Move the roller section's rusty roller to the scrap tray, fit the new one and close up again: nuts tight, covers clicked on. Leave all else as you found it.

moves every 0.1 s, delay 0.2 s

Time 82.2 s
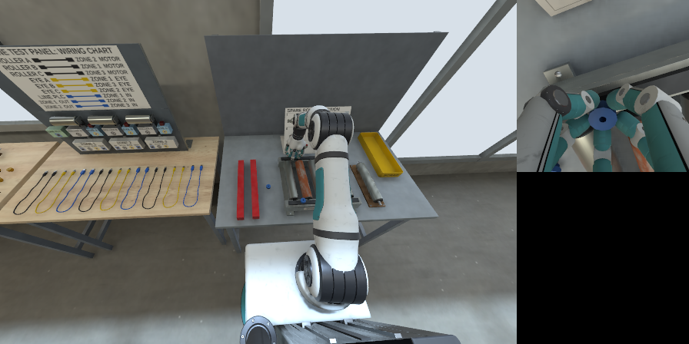C553 R550696424500600500543500410023t500481648i519495648m511516647r487516648l481494647e546578338

R500500499500445500500t500516493i480506489m489485489r513484489l517506489
R501499499500445500500t500515492i480505489m489485489
R501499499500446500500r513484489l516506490
R501499499500446500500
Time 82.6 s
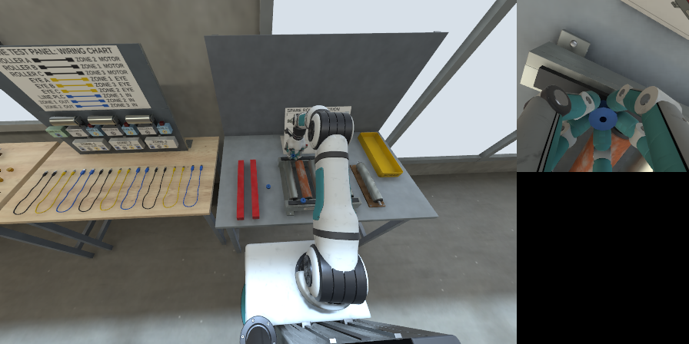C553 R550696424500600500595500468021t500482647i518495647m511515647r488515647l483494646e546578337

R501499499500445500500
R501499499500445500500
R501499499500445500500
R501499499500445500500
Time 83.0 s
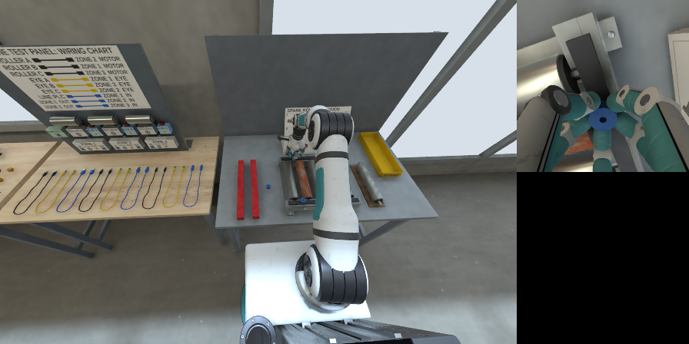C553 R550696424500600500584500554021t500482647i518496647m511515647r488515647l483494646e546578337

R501499499500446500500i480503489m490484489l515507490
R501499499500446500500
R501499499500445500500
R501499499500445500500
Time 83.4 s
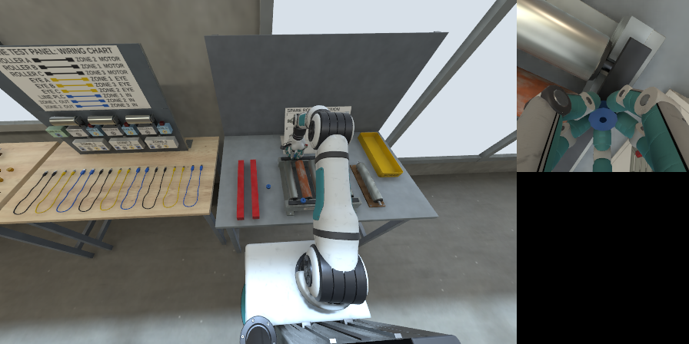C553 R550696424500600500520500598021t500482647i518495647m511515647r488515647l483494646e546578338

R500499499500445500500
R500499499500445500500
R500499499501446500500
R500499499501446500500
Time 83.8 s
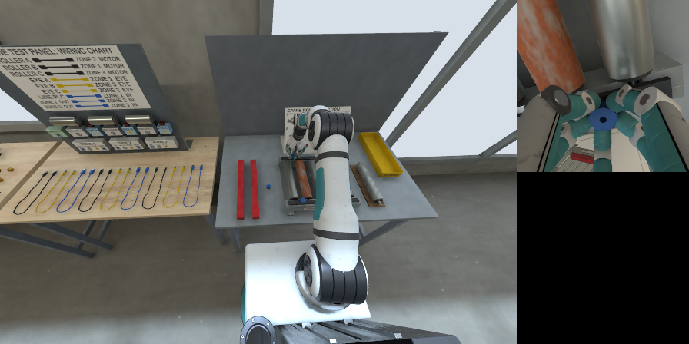C553 R550696424500600500443500582021t500482647i517495647m511515646r488515647l482494646e546578338

R500499499500445499500
R500499499500445499500
R500499499500445500500
R500499499500445500500
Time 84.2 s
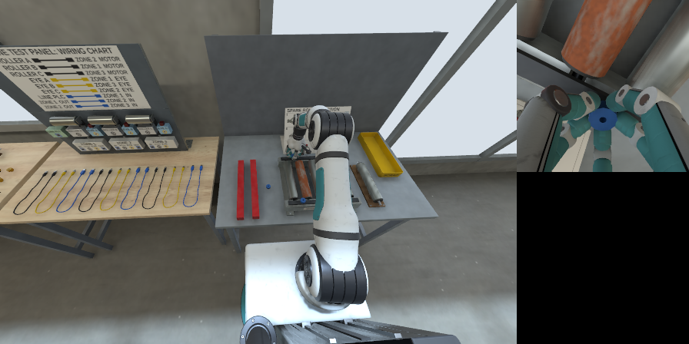C553 R550696424500600500403500526021t500482647i517495647m511515646r488515647l482494646e546578338

R500499499500446500500
R500499499500446500500
R500499499500445500500
R500499499501445500500
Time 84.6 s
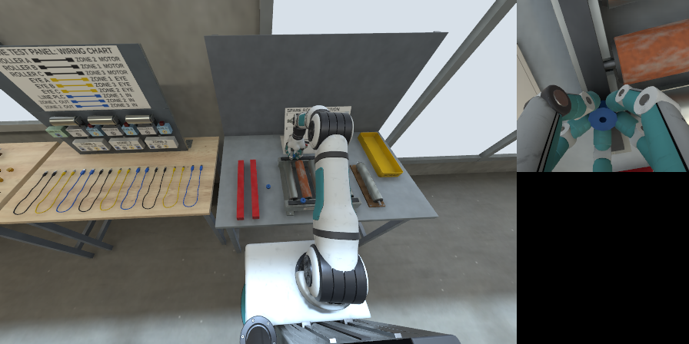C553 R550696424500600500414500448021t500482647i517495647m511515646r489515647l482494646e546578338

R500499499501457501500
R500499499500479501500
hold
Rt500513494i482502491m491487491r511487491l512506493
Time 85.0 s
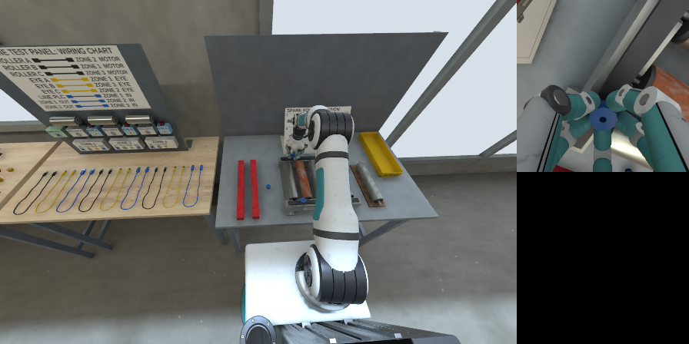C553 R550696424500600500475500403021t500482647i518495647m511515646r489515647l482494646e546578337

R500499499500500500500t500514493i481502489m490486490r512485489l514506492
Rt500507496i490501495m494492495r506492495l507503496
Rt500500499i500501500m499500500r500499500l501500500
Rt500499500m500501500r499500500l499500500
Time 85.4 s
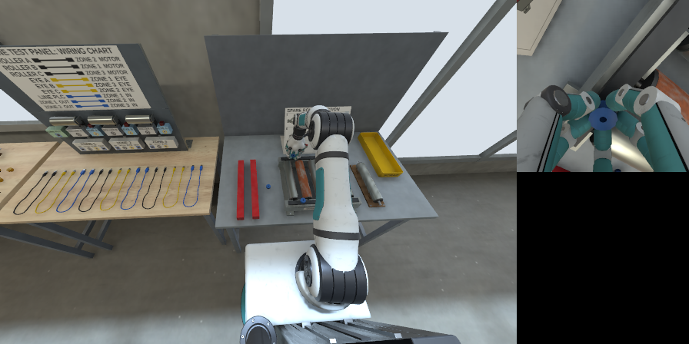C553 R550696424500600500477500403021t500482647i518494647m512515646r489515647l482495646e546578338

Ri500500499r500501500
R501499499500512500500t500500499i500500499m500500499r500501499l499500499
R501499498500533500500t500499499i501500499m500501499r499501499
R500499498500549500500t500495500i505499500m502504500r497503500l496498500
R500499499500554500500t500492500i506498500m504507500r496505500l493497501
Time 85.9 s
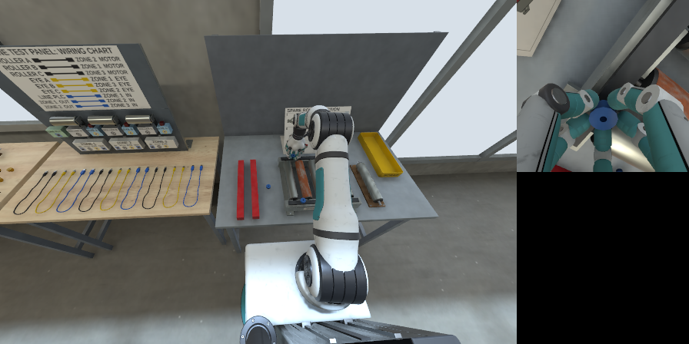C553 R550695424500600500464500407025t500480647i520494647m513516647r488517647l481494646e546578337

R501499499500554500500t500495500m503504500r498504500
R501499499500555500500i502499500m501502500r499502500l497499500
R501499499500555500500t500501500
R501499499500555500500l501500500
